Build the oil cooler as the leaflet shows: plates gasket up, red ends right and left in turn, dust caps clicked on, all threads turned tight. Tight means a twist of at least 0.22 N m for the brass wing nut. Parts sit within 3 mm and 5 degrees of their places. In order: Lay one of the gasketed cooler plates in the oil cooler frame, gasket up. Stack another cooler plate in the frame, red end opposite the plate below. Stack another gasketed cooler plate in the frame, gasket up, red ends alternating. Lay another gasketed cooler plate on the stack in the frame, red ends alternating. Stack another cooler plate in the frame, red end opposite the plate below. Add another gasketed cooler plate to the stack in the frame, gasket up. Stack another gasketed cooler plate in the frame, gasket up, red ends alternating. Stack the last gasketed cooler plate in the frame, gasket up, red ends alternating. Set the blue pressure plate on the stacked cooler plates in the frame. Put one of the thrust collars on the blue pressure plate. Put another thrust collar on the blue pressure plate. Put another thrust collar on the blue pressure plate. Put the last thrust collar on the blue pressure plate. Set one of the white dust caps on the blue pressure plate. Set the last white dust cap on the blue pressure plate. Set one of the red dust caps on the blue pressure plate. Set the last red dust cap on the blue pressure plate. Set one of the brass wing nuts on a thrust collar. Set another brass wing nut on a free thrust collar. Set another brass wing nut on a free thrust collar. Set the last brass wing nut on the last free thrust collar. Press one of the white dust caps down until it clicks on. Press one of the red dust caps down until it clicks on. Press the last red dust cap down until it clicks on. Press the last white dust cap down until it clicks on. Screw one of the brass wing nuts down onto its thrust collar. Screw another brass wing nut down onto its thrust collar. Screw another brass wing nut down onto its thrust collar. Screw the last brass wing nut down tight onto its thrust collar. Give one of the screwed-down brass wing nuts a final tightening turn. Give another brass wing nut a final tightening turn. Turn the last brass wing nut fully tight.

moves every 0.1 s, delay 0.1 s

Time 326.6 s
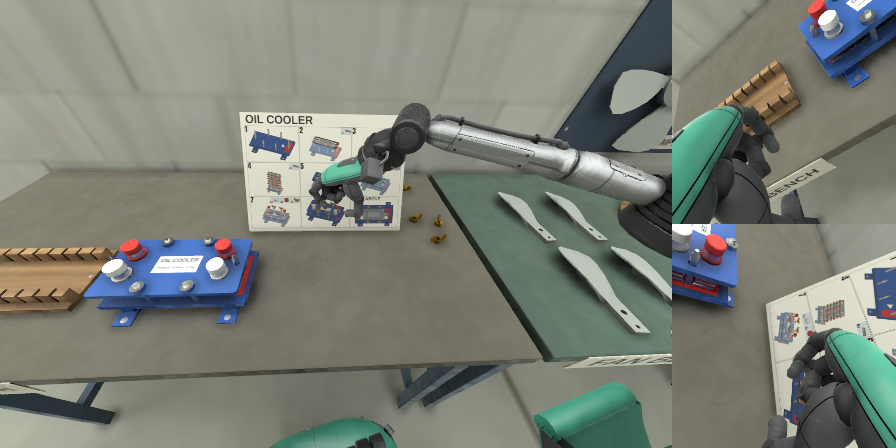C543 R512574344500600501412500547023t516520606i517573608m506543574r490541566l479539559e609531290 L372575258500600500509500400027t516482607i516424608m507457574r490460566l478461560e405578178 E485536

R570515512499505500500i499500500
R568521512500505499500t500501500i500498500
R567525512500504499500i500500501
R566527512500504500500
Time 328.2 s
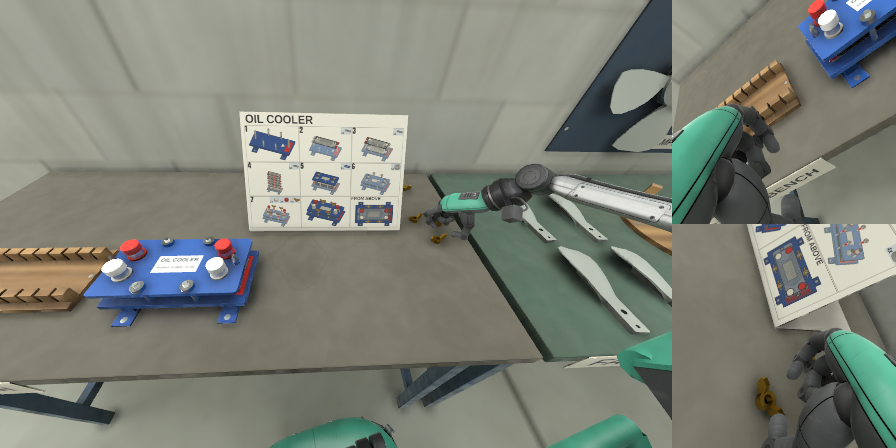C543 R575602355500600500419500558022t516521606i517573608m506543574r490541566l479539559e623532268 L373574259500600500509500400027t516482607i516424608m507457574r490460566l478461560e405578178 E485536

R499519501t500503500i500497500
R500510500t501505500i501495500
hold
Ri501495500
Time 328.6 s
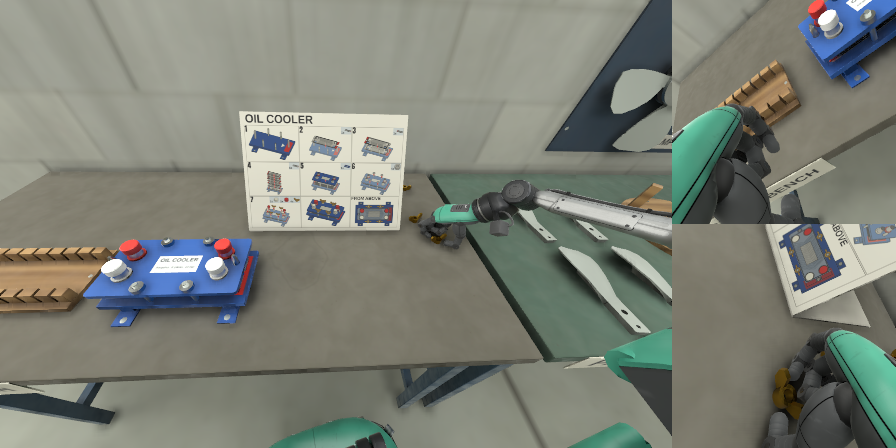C543 R574609355500600500418500557017t517524607i517569608m506543574r490541566l479539559e622534269 L373574258500600500509500400027t516482607i516424608m507457574r490460566l478461560e404578178 E485536

R500500500t500502500i500495500
Ri500495500
Rt500502500i500495500
Rt501503500i501495500
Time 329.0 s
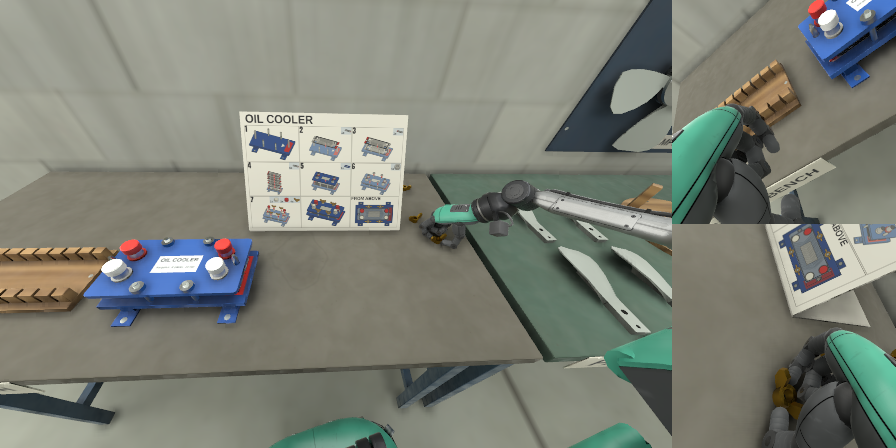C543 R574609355500600500418500557011t517527607i518564608m506543574r490541566l479539559e622534269 L373574258500600500509500400027t516482607i516424608m507457574r490460566l478461560e405578178 E485536

Rt501504500i501495500
Ri500499500
Rt500502499i500498499
Rt500505497i501495497m500500497r500500497l500500498
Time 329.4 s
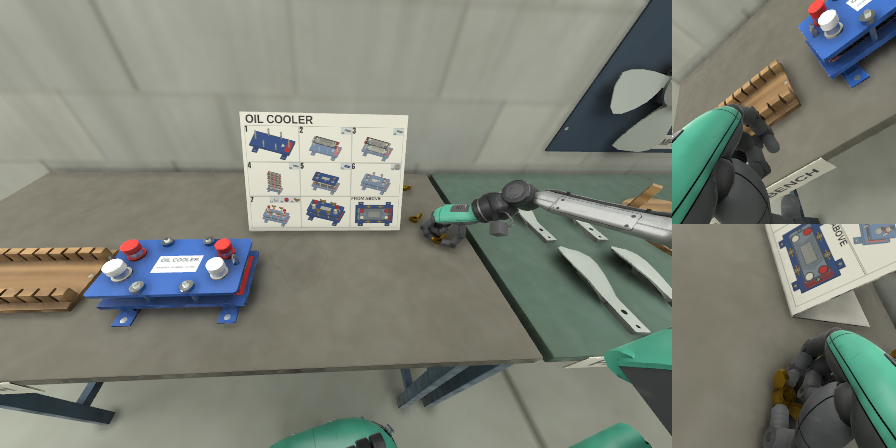C543 R574609355500600500418500557007t518530607i518561608m506543574r490541566l479539559e622534269 L373574258500600500509500400027t516482607i516424608m507457574r490460566l478461560e405578178 E485536

Rt500507496i501492495l501500497
Rm500500497
Rt501508497i502490496m500500497r500500497l501501497
Rm500500497
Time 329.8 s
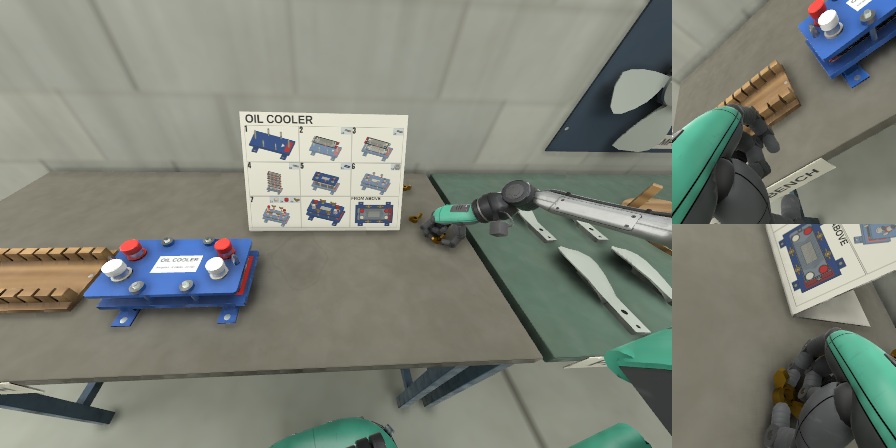C543 R574609355500600500418500557006t517531606i518560607m507543571r490540563l479539557e622534269 L372574258500600500509500400027t516482607i516424608m507457574r490460566l478461560e404578178 E485536

Rm500500497r500500497l500500498
Rm500500497r500500497l500500498
hold
R500496500m500500497r499501497l500501498
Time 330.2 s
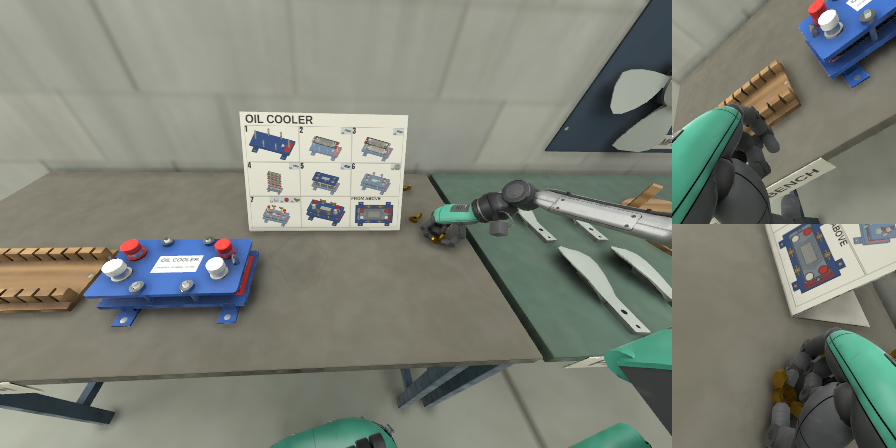C543 R574609355500600500418500557006t517531607i519560608m507544567r491540559l479540554e622534269 L373574258500600500509500400027t516482607i516424608m507457574r490460566l478461560e405578178 E485536

R496490498
R476480491500499499500m500500497l500501498
R455472483
R443467479500498500500m500501498r500501499l500501499
